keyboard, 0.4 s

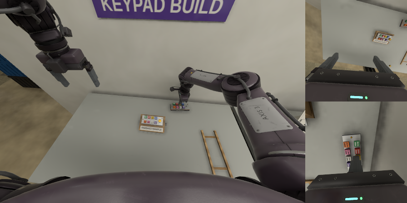R 219 639 494, 0 100 0, 1 0 100, 0. L -275 262 299, 0 100 0, 100 0 0, 110. Base. Head 0 51. Camera 694, 0 78 62, 100 0 0

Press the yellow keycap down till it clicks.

R> d2 f14 w3 L> a1
